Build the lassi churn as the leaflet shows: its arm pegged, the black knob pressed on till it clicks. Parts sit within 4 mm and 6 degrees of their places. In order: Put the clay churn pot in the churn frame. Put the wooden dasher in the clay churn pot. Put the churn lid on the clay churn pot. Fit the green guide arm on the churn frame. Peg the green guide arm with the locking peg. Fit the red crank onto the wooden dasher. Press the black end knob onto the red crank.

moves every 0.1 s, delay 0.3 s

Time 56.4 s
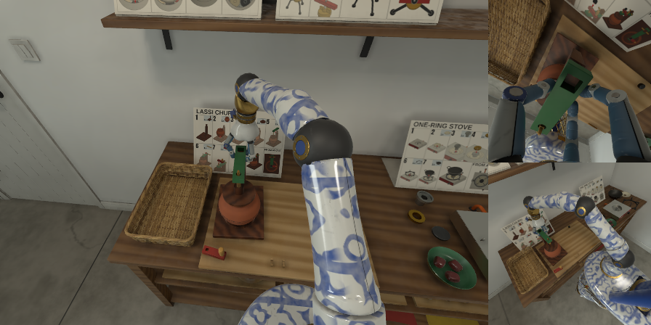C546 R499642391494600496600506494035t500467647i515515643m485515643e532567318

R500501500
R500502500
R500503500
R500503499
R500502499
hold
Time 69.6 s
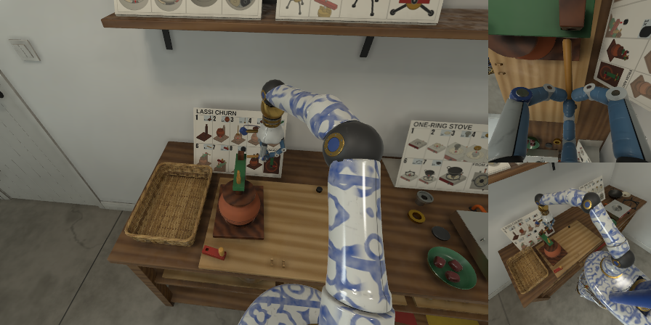C546 R522648396500600499553501585006t500487632i511505633m493503631e546570320

R496501500500505499500
R496503500500505499500m501500500
R497505500t500501500i499499499m500501501
R498505500m499501501
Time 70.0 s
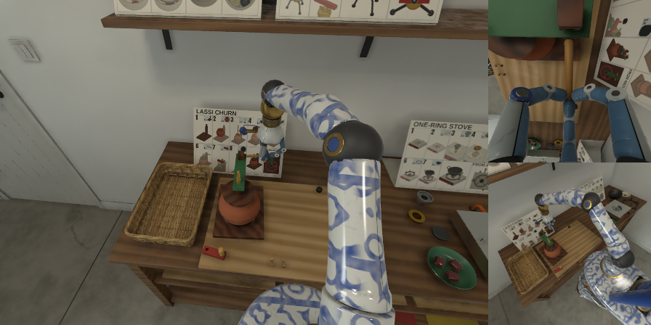C546 R521648396500600499555500584007t500487633i511506633m492504631e546570320

R498504500
R496502500e501502501
R495500500e501502501
R495499500t500500499
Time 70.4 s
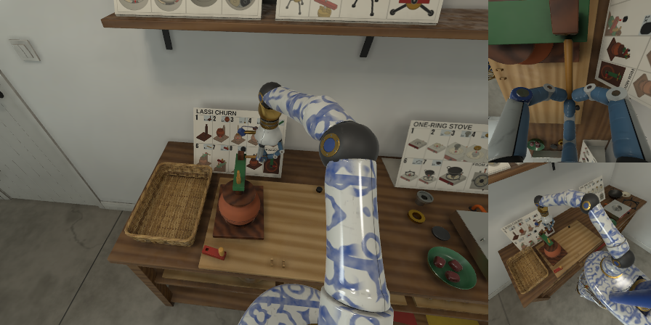C546 R520650396501600499558500582007t500487633i511506633m492504632e545571320

R495499500
Ri500499500
Rt500501499i499499499m502499498
Rt500503498i498497498m505497496
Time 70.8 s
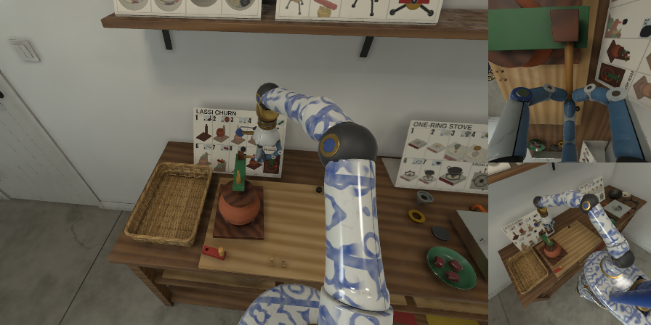C546 R518650396501600499558500582008t500487633i511507633m491505633e545571321

Ri497497497m506497496
Rt500504498i496496497m507496496
R501500500
R504500500
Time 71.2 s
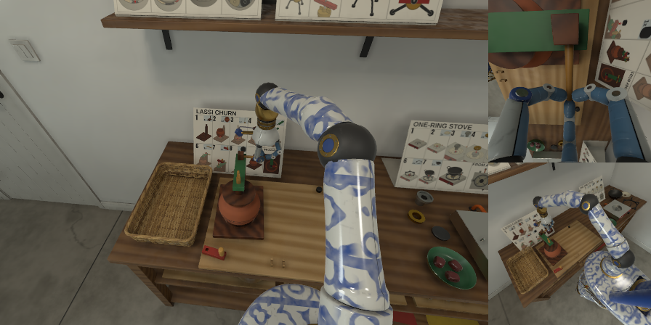C546 R518650396501600499558500582009t500487633i511507633m490505632e544572321

R505498499m505497497
R506496499t500502499i497498498m502499499
R504494500m500500499
R502494500t500501499i498499499m499500500
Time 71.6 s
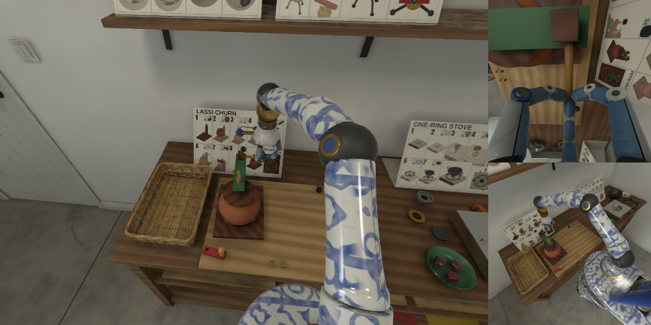C546 R519650396501600499558500582006t500487632i511506633m493504631e545571321

R501496500
Ri499499499
hold
Ri499498499
